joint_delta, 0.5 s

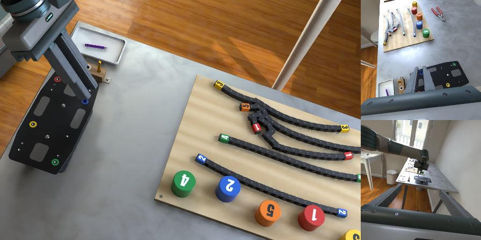R joints 26 22 -16 135 -133 72 -5, 595 -65 244, 65 70 -30, 75 -65 12, 128. L joints 77 14 -74 43 -142 81 79, 904 295 93, 39 43 -81, 75 -67 0, 15. Torso joints 691. Camera 1411 152 839, -45 32 -83, 31 93 19

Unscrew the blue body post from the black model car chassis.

R501500500498500500500500 L474613499672550407323500
